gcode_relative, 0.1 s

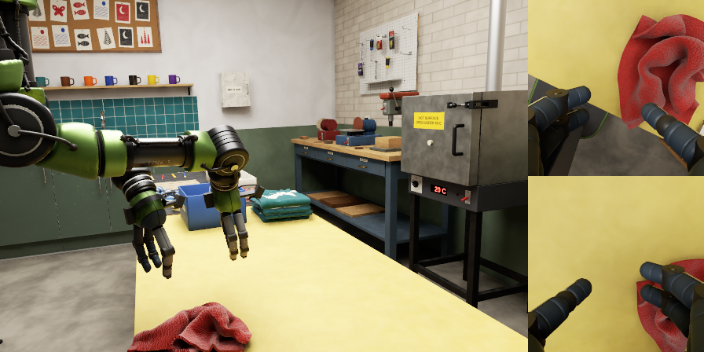R 495 -53 927, 11 0 -99, 0 -100 0, 44, tips 0 -31 145, 12 30 147, -12 30 146. L 331 -91 927, 11 0 -99, 38 -93 4, 46, tips 0 32 145, 12 -31 146, -12 -32 146. Base. Camera 301 -862 1227, 31 93 -17, 95 -32 -4

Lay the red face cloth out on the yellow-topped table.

T1 G91 G1 X0.0 Y0.0 Z0.0 A0.0 B0.0 C0.0 S44.8
T2 G91 G1 X0.0 Y0.0 Z0.0 A0.0 B0.0 C0.0 S45.9
M100 (base) -10.0 -11.2 -0.5
